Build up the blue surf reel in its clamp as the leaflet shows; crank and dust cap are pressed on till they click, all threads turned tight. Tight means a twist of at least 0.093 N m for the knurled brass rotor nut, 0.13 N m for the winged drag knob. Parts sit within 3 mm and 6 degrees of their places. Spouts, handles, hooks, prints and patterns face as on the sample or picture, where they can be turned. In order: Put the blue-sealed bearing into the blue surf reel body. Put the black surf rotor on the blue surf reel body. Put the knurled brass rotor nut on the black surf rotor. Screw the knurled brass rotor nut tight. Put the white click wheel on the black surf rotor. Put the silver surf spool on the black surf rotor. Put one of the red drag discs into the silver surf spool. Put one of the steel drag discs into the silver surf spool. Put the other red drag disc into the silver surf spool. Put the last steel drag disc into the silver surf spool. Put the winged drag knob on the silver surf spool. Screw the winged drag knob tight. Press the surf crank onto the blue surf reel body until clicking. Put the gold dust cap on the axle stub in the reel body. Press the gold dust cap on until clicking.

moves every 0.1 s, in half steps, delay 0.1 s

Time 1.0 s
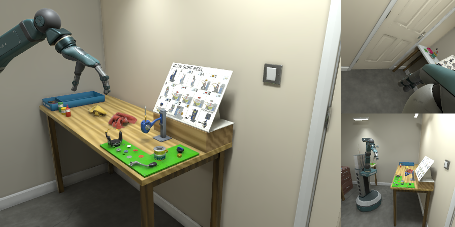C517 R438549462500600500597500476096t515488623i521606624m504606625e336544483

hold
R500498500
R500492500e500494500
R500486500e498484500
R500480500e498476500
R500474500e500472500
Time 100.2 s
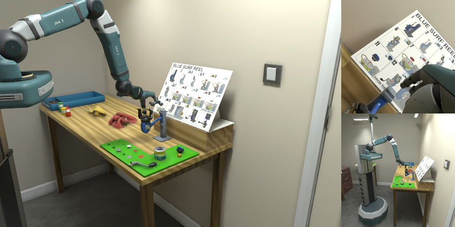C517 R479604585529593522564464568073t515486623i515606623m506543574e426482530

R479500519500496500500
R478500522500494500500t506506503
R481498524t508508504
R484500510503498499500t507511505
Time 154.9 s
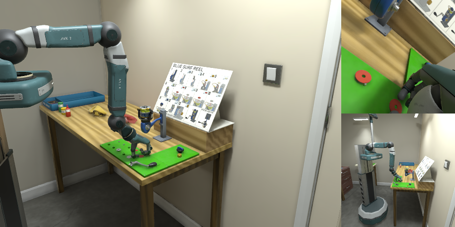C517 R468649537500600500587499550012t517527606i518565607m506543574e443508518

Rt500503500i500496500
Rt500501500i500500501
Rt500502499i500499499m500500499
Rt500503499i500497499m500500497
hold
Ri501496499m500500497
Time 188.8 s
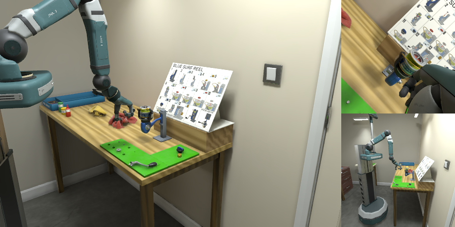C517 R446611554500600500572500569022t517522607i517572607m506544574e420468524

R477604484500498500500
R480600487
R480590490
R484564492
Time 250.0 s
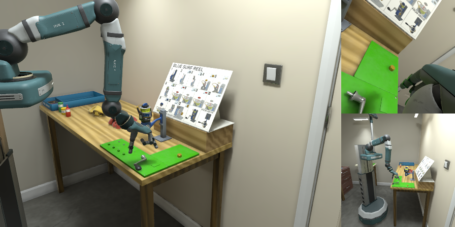C517 R473627514505600501595495532070t515490623i515606624m506544575e445487501

R499502502t500509501i500495502
R502508510502500501500t500516500i500488502
R503520521501498503500t500516497
R505536538500494504500t500513492i500487497
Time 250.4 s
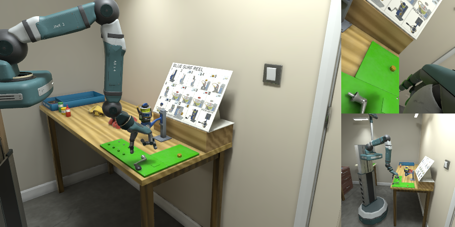C517 R473628516504600502595495532056t515500624i515597626m506544575e445488502

R508546551499490506500t501513484i500490492
R509540545499492506500t501510486i501488484
R504526531500494504500t501511490i501489485
R503512515t500511496i501490490
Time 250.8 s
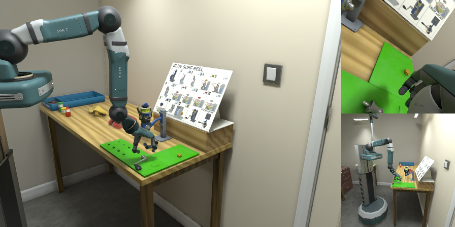C517 R475636525500600501593500537032t517515609i516581614m506544575e445495508

Rt500507499i501490497
Ri501494499
Ri500495500
Ri500498500
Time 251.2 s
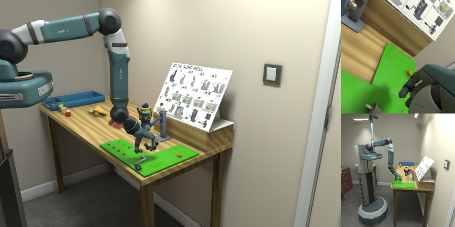C517 R475637526500600501592500538019t516523607i517571608m506544575e445497509

hold
Rt500499499i500498499
Rt500501500i500499500
R497502501t500502499i500497499m500500499
R495510504500498500500t501504499i501496499m500500497
R493518505t501501500i500501500m500500499
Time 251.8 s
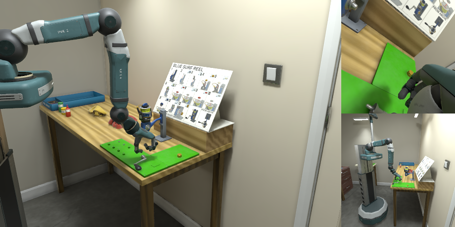C517 R474638526500600501592500538016t516525606i517567607m506544574e445497509

R492528507500496500500m500500501
R489534508
R494532508500498500500
R495526504
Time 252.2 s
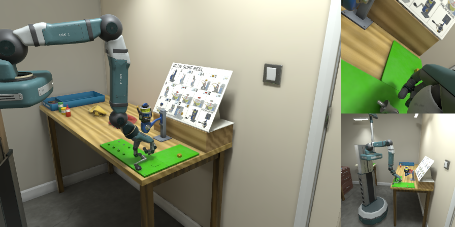C517 R473644528500600501592500540016t517526606i517569608m506544574e446502511

R497522501
R500518500
R500512500
hold
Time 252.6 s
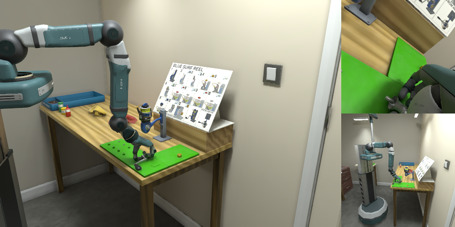C517 R472648528499600501591500541016t517525606i517569608m506544574e446507511

hold
Rt500505500i500495500
hold
hold
Ri501495500
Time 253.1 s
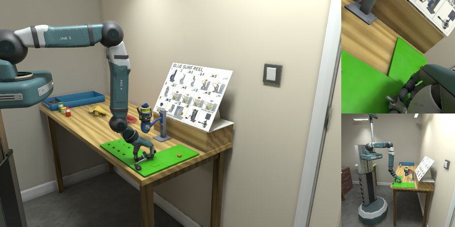C517 R472649528499600501591500541011t517528606i517566608m506544574e446508511

Rt500501500i501495500
Rt500501500i500495500
Rt500501500i500499500
Rt500500499i500499499m500500499
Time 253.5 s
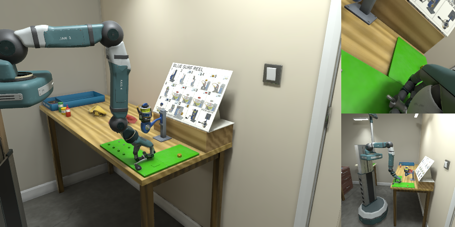C517 R472649528499600501591500541007t517530607i518561608m506544574e446508511

Rt501503498i501497498m500500497
Rt501504498i501495498
Rt501505498i501495498m500500497
Ri501494498m500500497
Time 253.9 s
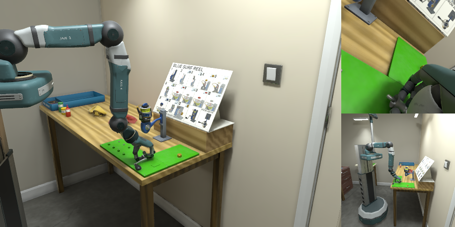C517 R472649528499600501591500541005t518532606i518560607m506544572e446508511

Rt500505499m500500497
Rm500500497
Rm500500497
R500498500m500500497
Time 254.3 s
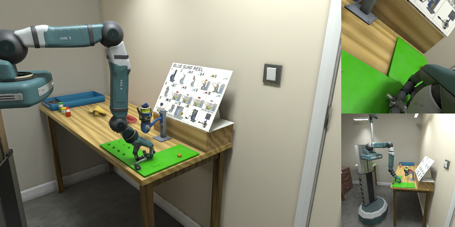C517 R472649528499600501591500541005t518532606i519560608m506544568e446508511

R500492500t500505497m500500497
R500482500
R500468500i501494497m500501497
R500458500
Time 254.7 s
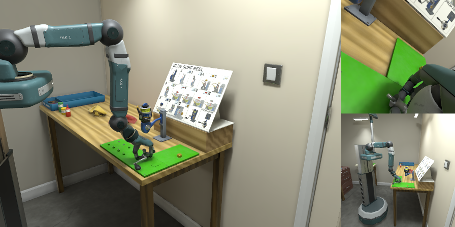C517 R472647528500600501591500541004t518533606i519560608m506544565e446506511

R500446500
R500440500
R500448500
R500462500
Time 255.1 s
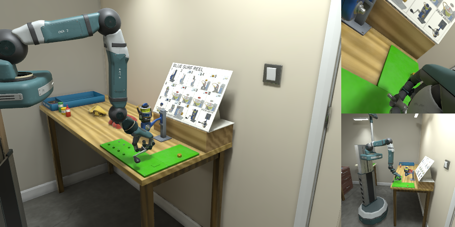C517 R472636528500600501591500541005t518533606i519560608m506545563e444495511

R500480500
hold
hold
hold
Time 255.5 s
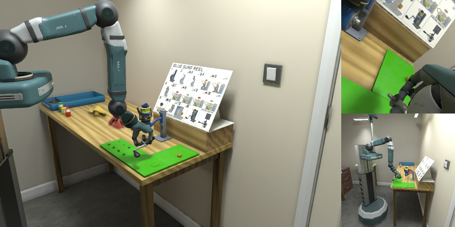C517 R472631528500600501591500541005t518533606i519560608m506545563e443490510

R496498503493488496500
R492496507488476494500
R488494514479466492500
R486492518476458490500
